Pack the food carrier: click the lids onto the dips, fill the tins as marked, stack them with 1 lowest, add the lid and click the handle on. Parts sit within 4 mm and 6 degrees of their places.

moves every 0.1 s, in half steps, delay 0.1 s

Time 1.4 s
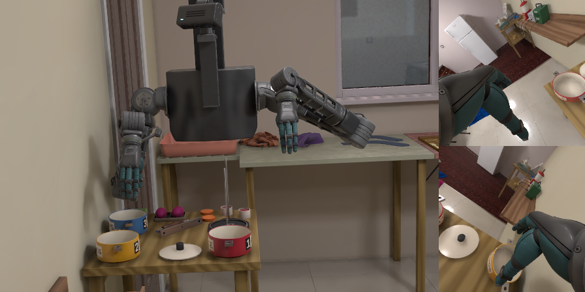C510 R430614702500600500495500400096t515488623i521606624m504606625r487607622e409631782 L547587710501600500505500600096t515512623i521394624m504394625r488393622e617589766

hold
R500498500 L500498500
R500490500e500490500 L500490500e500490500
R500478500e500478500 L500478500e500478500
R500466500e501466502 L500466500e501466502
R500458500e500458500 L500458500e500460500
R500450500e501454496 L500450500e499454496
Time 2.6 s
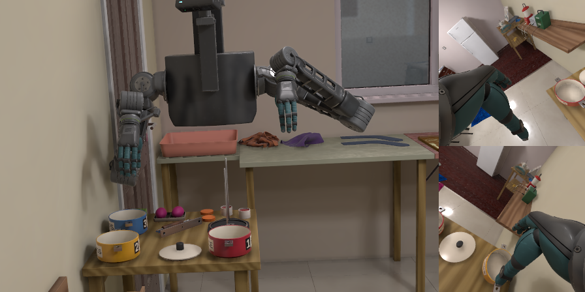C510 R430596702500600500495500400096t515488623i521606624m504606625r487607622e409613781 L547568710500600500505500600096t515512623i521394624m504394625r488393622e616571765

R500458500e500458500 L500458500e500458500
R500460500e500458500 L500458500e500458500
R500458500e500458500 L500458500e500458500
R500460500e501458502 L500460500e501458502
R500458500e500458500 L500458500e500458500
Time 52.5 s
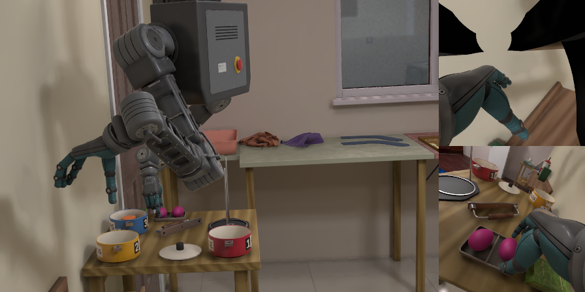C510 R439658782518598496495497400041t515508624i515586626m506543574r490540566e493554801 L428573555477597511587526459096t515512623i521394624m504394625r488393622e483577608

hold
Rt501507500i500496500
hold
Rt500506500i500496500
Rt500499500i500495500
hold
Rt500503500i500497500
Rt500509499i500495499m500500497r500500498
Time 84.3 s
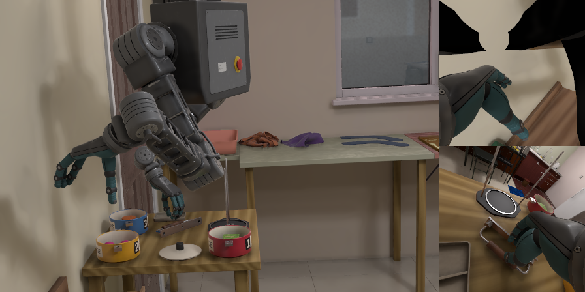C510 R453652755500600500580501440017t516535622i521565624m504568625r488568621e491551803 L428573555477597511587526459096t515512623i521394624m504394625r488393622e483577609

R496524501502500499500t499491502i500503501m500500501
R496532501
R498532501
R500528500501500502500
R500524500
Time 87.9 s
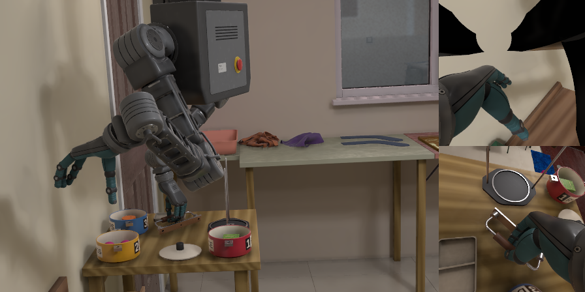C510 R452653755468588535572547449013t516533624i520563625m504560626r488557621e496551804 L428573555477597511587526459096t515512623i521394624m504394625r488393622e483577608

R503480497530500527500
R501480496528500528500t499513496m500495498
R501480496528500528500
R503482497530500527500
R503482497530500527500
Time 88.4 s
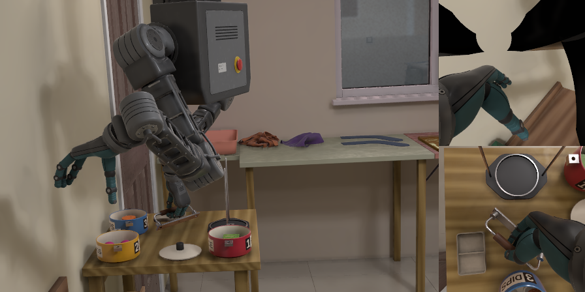C510 R452647755449566556557574465013t515533624i520563625m504560625r487557621e499554801 L428573555477597511587526459096t515512623i521394624m504394625r488393622e483577608

R505486495530500527500
R505492495528500528500
R505498495528500528500
R506504492530500527500
R506510492528500526500
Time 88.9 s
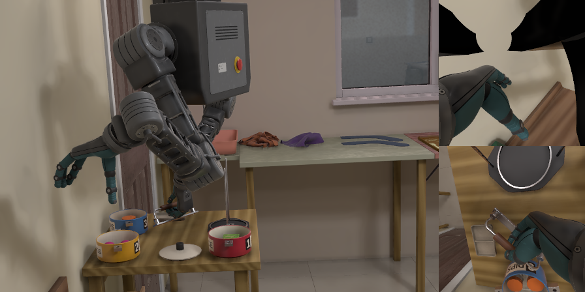C510 R453644754437534569536592487013t515533624i520563625m504560625r487557621e499562794 L428573555477597511587526459096t515512623i521394624m504394625r488393622e483577608

R508516492525500522500
R505512495517500516500
hold
hold
R501500502
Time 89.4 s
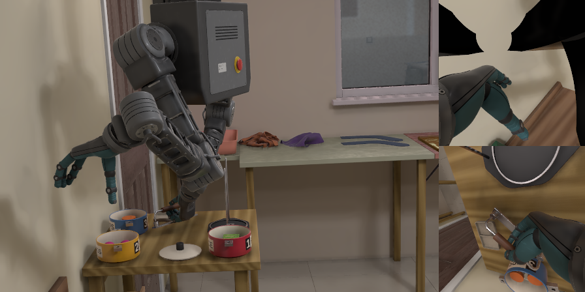C510 R454646753433518572525597499013t515533624i520563625m504560625r487557621e498567789 L428573555477597511587526459096t515512623i521394624m504394625r488393622e483577608

hold
R502508499
R502520501499498496500
R502528499497498497500
R500526500
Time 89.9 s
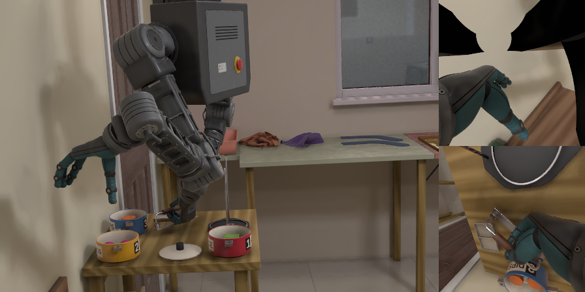C510 R455649753433520572527596499013t515533624i520563625m504560625r487557621e498568788 L428573555477597511587526459096t515512623i521394624m504394625r488393622e483577608

R500518500
hold
hold
hold
Rt499506498i500495499m500498499
Rt500499500i500499500m500499500r500499500
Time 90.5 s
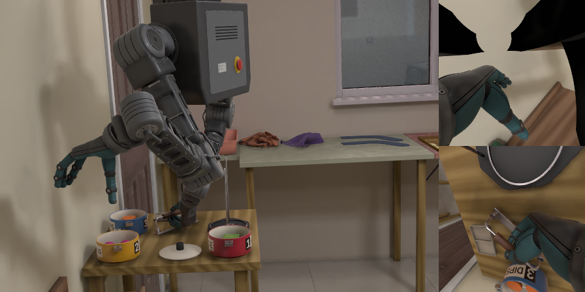C510 R455652753433520572527596498013t515533624i520563626m504560625r487557621e498569787 L428573555477597511587526459096t515512623i521394624m504394625r488393622e483577608

R500498500t500498500i500502500m500502500r500502500
R500498500499500498500t500496500i500504500m500504500r500505500
R502498499492500492500t500490500i500511500m500510500r500513500
R503496497483500484500i500511499m500512499r500510500
R503496497478500479500i500505499m500508499r500510500
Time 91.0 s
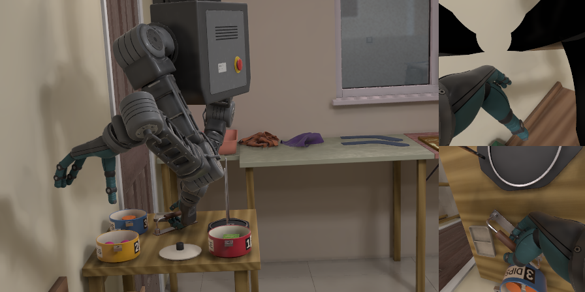C510 R455651752435528570532594492033t515524624i521573626m504570625r487568622e498567789 L428573555477597511587526459096t515512623i521394624m504394625r488393622e483577608

R503496497475498476500m500503500e498470532
R505496495472498474500i500498500
R503494497472500474500
R505496496472500474500
R503496497472500472500
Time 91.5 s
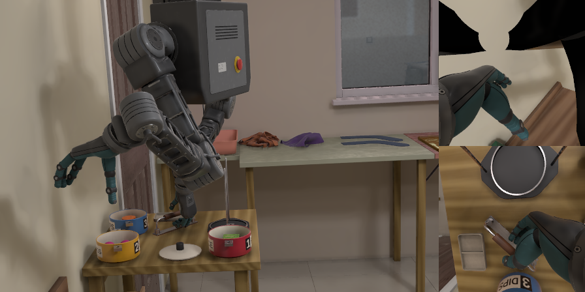C510 R457651751444558559552580471037t515521624i520573625m504573625r487573622e499559797 L428573555477597511587526459096t515512623i521394624m504394625r488393622e483577608

R500496500472500472500
R497496503472500474500
R497496503472500474500
R497494503472500474500
R497482503478498479500
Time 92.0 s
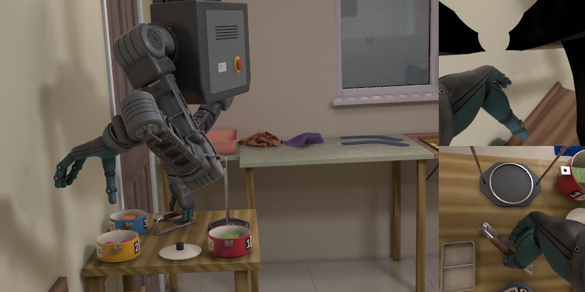C510 R457651750461582541569556454037t515521624i520573625m504573625r487573622e498552803 L428573555477597511587526459096t515512623i521394624m504394625r488393622e483577608

R502470499483496484500
R523462477489492489500
R544462457492488494500
R563476435495486497500
R571488427495486497500
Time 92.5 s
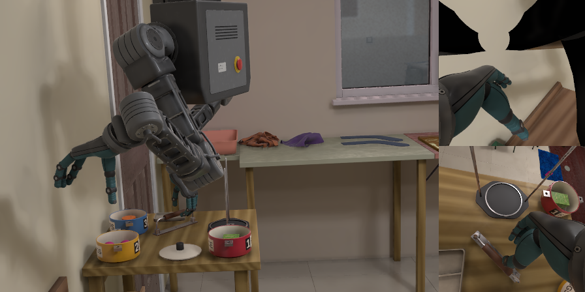C510 R465643742466589529577545455037t515521624i521572625m504573625r487573622e500549805 L428573555477597511587526459096t515512623i521394624m504394625r488393622e483577608

R576494421495486497500
R576494421495486497500
R576494421497486497500
R574494422495486497500
R574494422495486497500e497540466
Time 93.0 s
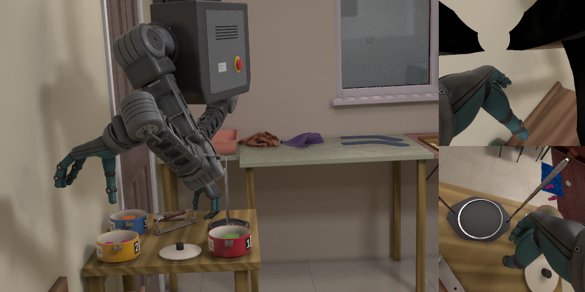C510 R486641719464591520584541464037t515521624i521572625m504573625r487573622e502559798 L428573555477597511587526459096t515512623i521394624m504394625r488393622e483577609

R575494424495486497500
R574494422495486497500
R577494423495486495500
R577494423495486495500
R573494424495486497500
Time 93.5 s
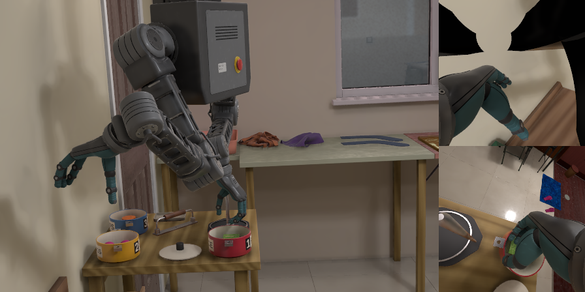C510 R504639700465593512589537472037t515521624i521573625m504573625r487573622e503570785 L428573555477597511587526459096t515512623i521394624m504394625r488393622e483577608

R569496425495488497500
R563500433497488497500
R542512457497490497500
R521522478497492497500
R507518494
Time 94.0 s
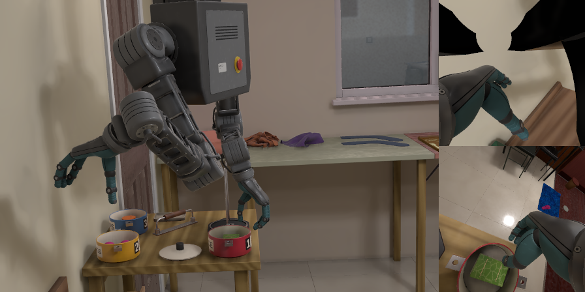C510 R518640686466594506592534480037t515521624i521573625m504573625r487573622e505577773 L428573555477597511587526459096t515512623i521394624m504394625r488393622e483577608

hold
hold
hold
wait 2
R500514500500502500500t500505500i501491500m500495500r500495500
R502526499
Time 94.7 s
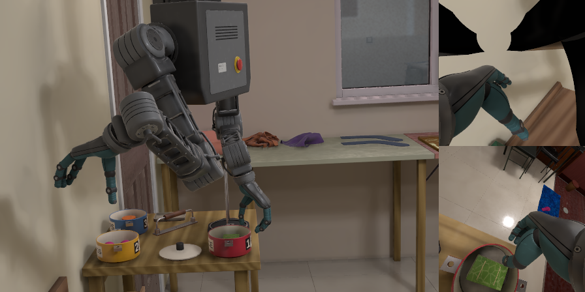C510 R518641686467594505592534481036t515521624i521572625m504573625r487573622e505578773 L428573555477597511587526459096t515512623i521394624m504394625r488393622e483577608

R502532499i500496500m500495500r500495500
R502532499t500504500i500497500m500495500r500495500
R500530500m500495500
R500528500t500504500i500498500m500497500
R500516500t500508498i499496499m500497499
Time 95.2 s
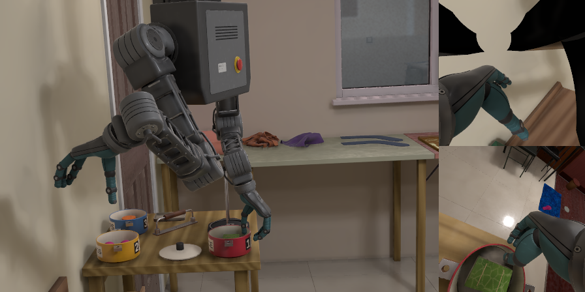C510 R518650686467594506592534480021t515528624i521563625m504564625r487565622e505578771 L428573555477597511587526459096t515512623i521394624m504394625r488393622e483577608

R500506500t499502500i499500500m500499500
Rt500506498i500496499m500498499
Rt500497501i501502501m500501500
Rt500502501i500497501m500496500r500495500
Ri500497501
Rt500504501i500494500m500496501r500495500
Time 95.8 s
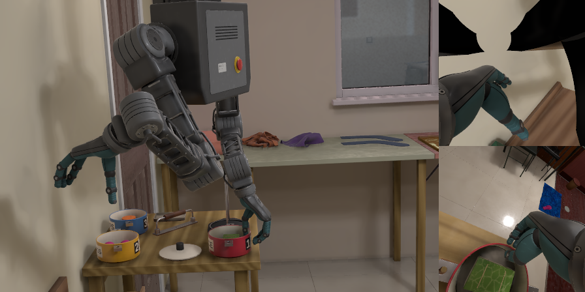C510 R518651686467594506592534480013t515533624i521561626m504561625r487562622e505578771 L428573555477597511587526459096t515512623i521394624m504394625r488393622e483577608

Rt500505500i500493499m500495500r500495500
Rt500505500i500494500m500495500r500495500
Rt500506500i500495500m500494500r500495500
Rt500502500i500499500m500499500r500493500
Rt501511496i499495498m500499499
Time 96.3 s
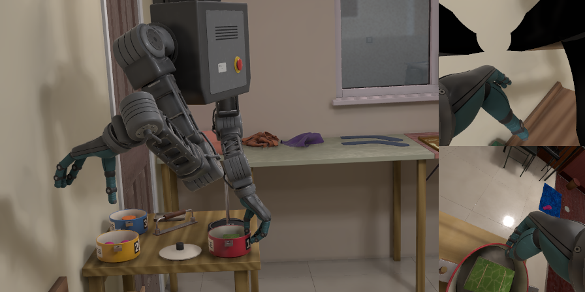C510 R518651686467594506592534480002t515537626i521553626m504553626r487554622e505578771 L428573555477597511587526459096t515512623i521394624m504394625r488393622e483577608

Rt502521491i499490495m500497497
Rt503525488i499486493m501494496
Rt503523490i499485493
Ri499484493m501492497r500499500
R500494500t502523490 L500496500
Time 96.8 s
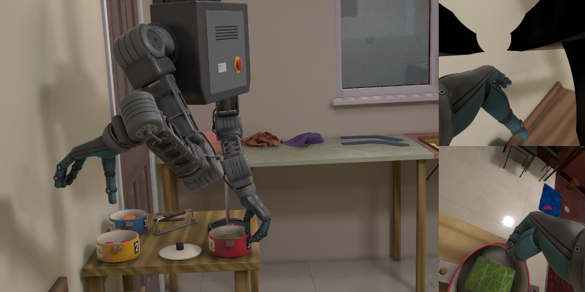C510 R518651686467594506592533480000t515540624i521553625m504554625r487549622e505578771 L428573555477597511587526459096t515512623i521394624m504394625r488393622e483577608

R500486500i498485494e502486499 L500486500e500486500
R500472500e501470498 L500472500e501470502
R502458499e501458498 L500460500e501458502
R502448499e502456499 L500452500e499456498
R502438499e502456501 L500446500e500454494
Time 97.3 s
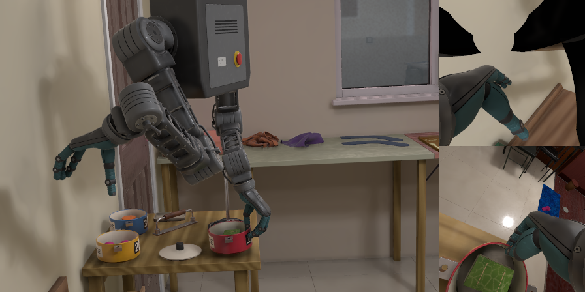C510 R518645686468594506592533480000t516539624i520554626m504554625r487548622e505571772 L428566555477597511587526459096t515512623i521394624m504394625r488393622e483569608

R499444498501500504500e502456501 L500450500e501456496
R500452500e502458499 L500456500e500456500
R500458500e500458500 L500460500e501458502
R500456500e500458500 L500460500e500458500
R500456500e500458500 L500460500e500458500
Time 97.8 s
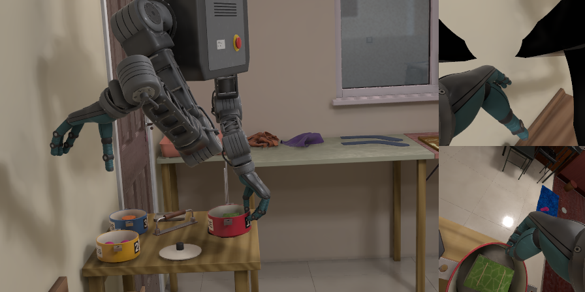C510 R518632686467594506592534480000t516539624i520554626m504554625r487548622e505559772 L428554555477597511587526459096t515512623i521394624m504394625r488393622e484558607

R500456500e502458499 L500460500e500458500
R500458500e502458499 L500458500e500458500
R500458500e502458499 L500458500e500458500
R502456499e500458500 L500458500e500458500
R502456499e500458500 L500460500e499458502
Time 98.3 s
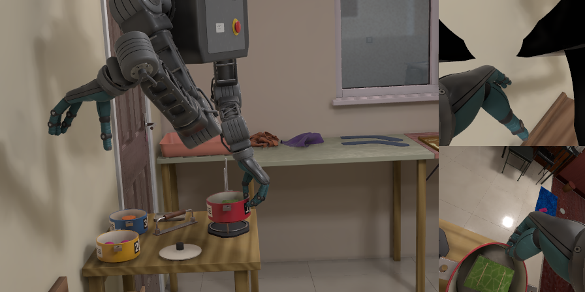C510 R518621686467594506592534480000t516539624i520554626m504554625r487548622e505548772 L428543555477597511587526459096t515512623i521394624m504394625r488393622e484547607

R500464500e501458498 L500468500e500458506
R500478500e501468498 L500480500e500470506
hold
Rt501523491i500484493
hold
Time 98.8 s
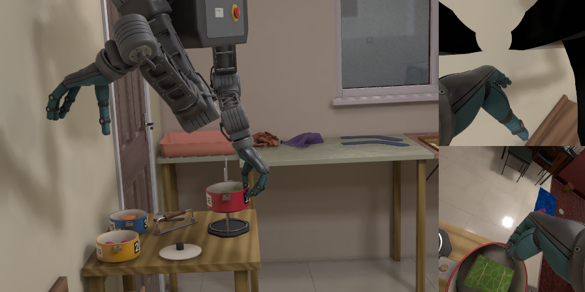C510 R518615686467594506592534480000t516539624i520554626m504554625r487548622e505542771 L428537555477597511587526459096t515512623i521394624m504394625r488393622e483541608

hold
hold
Rt501524490r501496498
hold
hold
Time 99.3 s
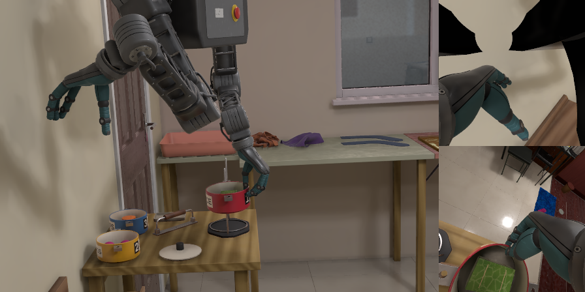C510 R518615686467594506592534480000t516539625i523553626m505554626r488548621e505542771 L428537555477597511587526459096t515512623i521394624m504394625r488393622e483541608

hold
Rr500499499
R499496502
R489490511
R477482523
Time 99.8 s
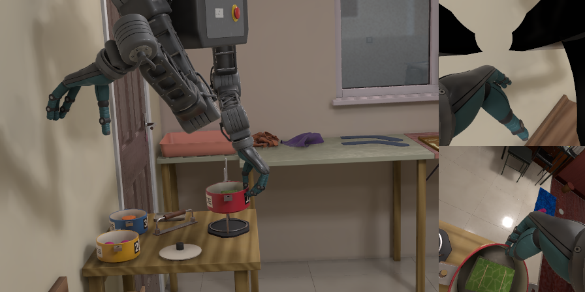C510 R518615686467594506592534480000t516539625i523553626m505554626r487547621e504542772 L428537555477597511587526459096t515512623i521394624m504394625r488393622e483541608

R459474540
R446466554
R434458563
R433456566
R434456570
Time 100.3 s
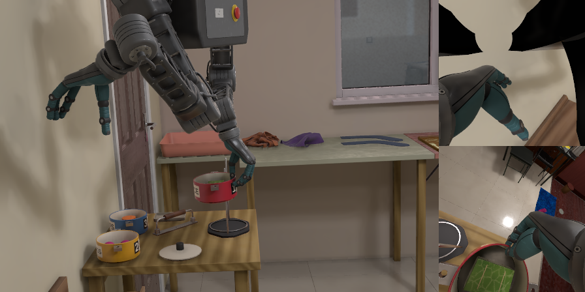C510 R505607699467594505592534480000t516539625i523553626m505554626r487547621e500533786 L428537555477597511587526459096t515512623i521394624m504394625r488393622e483541608

R435458574
R445462581
R458470590
R477480599
R492490602
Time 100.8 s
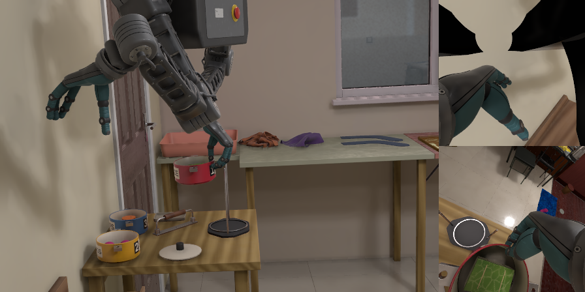C510 R491598720467594506592534480000t516539625i523553626m505554626r487547621e502516803 L428537555477597511587526459096t515512623i521394624m504394625r488393622e483541608

R522496596
R550498584
R577498556t502524489i497484492m500492495r501500500
R594498526
R599500504t502523490r500498499
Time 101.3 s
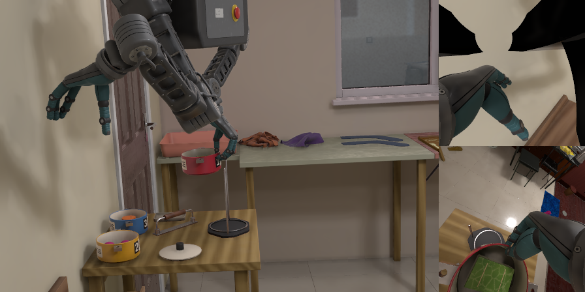C510 R502598741466594506592534480000t516539624i521553625m504554625r488547621e520497811 L428537555477597511587526459096t515512623i521394624m504394625r488393622e483541608

R589504499
R558514499
R529520498
R506516498
hold
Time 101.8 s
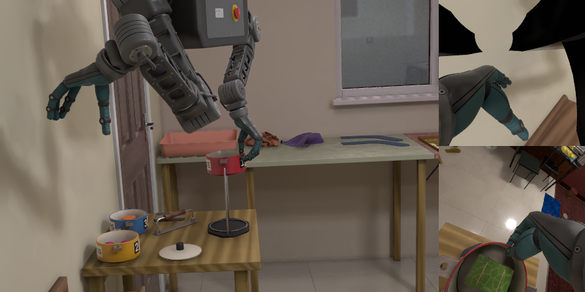C510 R518601740466594506592534480000t516539624i520554625m504554625r488546620e525497810 L428537555477597511587526459096t515512623i521394624m504394625r488393622e483541608

hold
hold
R499506502502496506500
R497514503503494510500
R498516501500494508500
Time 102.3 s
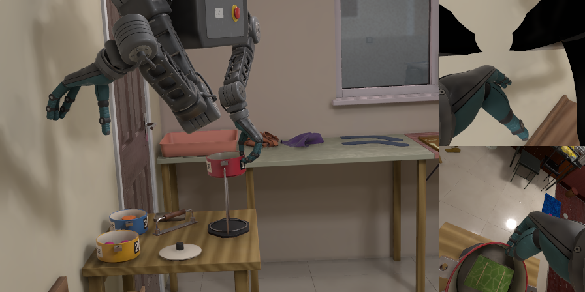C510 R518603741464593506592536482000t516539624i520554625m504554625r488546620e525498810 L428537555477597511587526459096t515512623i521394624m504394625r488393622e483541608

R498516501
R499516502501500502500
R501514502
R500506500t501523490m501493497
hold
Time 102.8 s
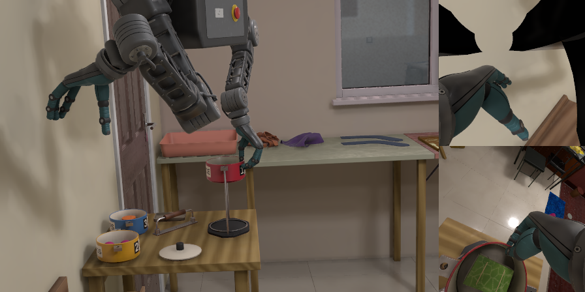C510 R518607741463593505591538483000t516539624i520554625m504554625r488546620e524500809 L428537555477597511587526459096t515512623i521394624m504394625r488393622e483541608

hold
hold
R500512500
R500532500
R500556500
